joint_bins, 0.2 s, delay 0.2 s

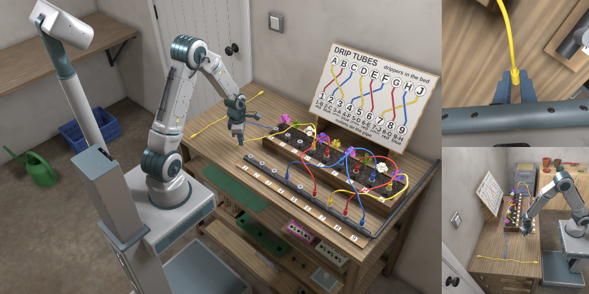R joints -11 30 -6 124 0 23 -121, 478 37 51, 5 -4 -100, -79 -61 -1, 13. Torso joints 574. Base. Camera -359 -851 1149, 46 57 -68, 72 -69 -9

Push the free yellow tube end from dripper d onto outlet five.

75 121 67 136 93 94 141 1 128 128 128 128
